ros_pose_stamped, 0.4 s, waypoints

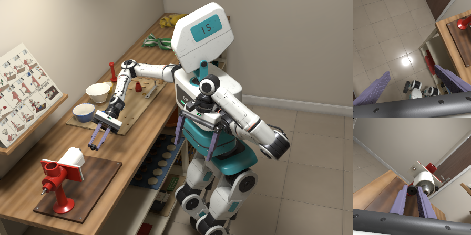R 579 -68 173, 69 68 -24, 68 -51 52, 27. L 297 345 323, 30 0 -96, 48 -86 15, 128. Base. Camera 809 1389 1264, -33 -76 -56, -89 44 -7
right_pose: {position: {x: 0.5793, y: -0.0676, z: 0.1735}, orientation: {x: -0.616, y: -0.490, z: -0.614, w: 0.064}}
right_gripper: {position: 0.0268}
left_pose: {position: {x: 0.2969, y: 0.3446, z: 0.3230}, orientation: {x: 0.954, y: 0.259, z: 0.145, w: 0.038}}
left_gripper: {position: 0.1280}
base: {forward: 0.0000, left: 0.0000, turn_left: 0.000}

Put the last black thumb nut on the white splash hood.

right_pose: {position: {x: 0.6206, y: 0.0019, z: 0.1760}, orientation: {x: -0.449, y: -0.558, z: -0.693, w: -0.087}}
right_gripper: {position: 0.0000}
left_pose: {position: {x: 0.2972, y: 0.3445, z: 0.3229}, orientation: {x: 0.954, y: 0.259, z: 0.145, w: 0.038}}
